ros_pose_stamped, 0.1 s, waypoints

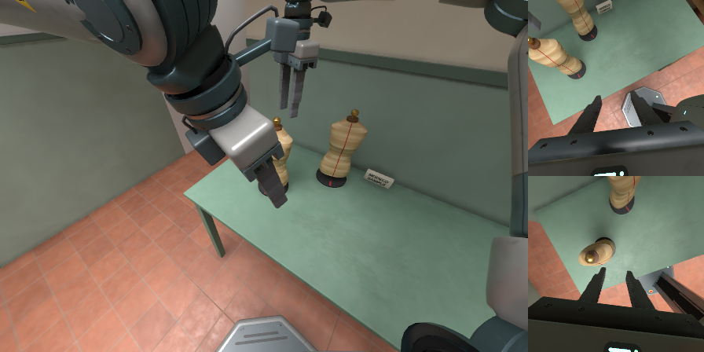R 640 -125 428, 1 0 -100, -94 -33 -1, 48. L 348 -30 428, 17 -31 -93, -87 -49 0, 68. Base. Camera 136 -8 666, 70 -6 -71, -9 -100 0
right_pose: {position: {x: 0.6397, y: -0.1246, z: 0.4283}, orientation: {x: -0.815, y: 0.579, z: -0.003, w: 0.002}}
right_gripper: {position: 0.0477}
left_pose: {position: {x: 0.3478, y: -0.0297, z: 0.4282}, orientation: {x: 0.848, y: -0.497, z: 0.157, w: 0.092}}
left_gripper: {position: 0.0677}
base: {forward: 0.0000, left: 0.0000, turn_left: 0.000}

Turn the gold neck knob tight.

right_pose: {position: {x: 0.5929, y: -0.1348, z: 0.4320}, orientation: {x: -0.815, y: 0.579, z: 0.002, w: -0.001}}
left_pose: {position: {x: 0.3486, y: -0.0292, z: 0.4280}, orientation: {x: 0.848, y: -0.500, z: 0.152, w: 0.090}}
base: {forward: 0.0005, left: 0.0000, turn_left: 0.000}
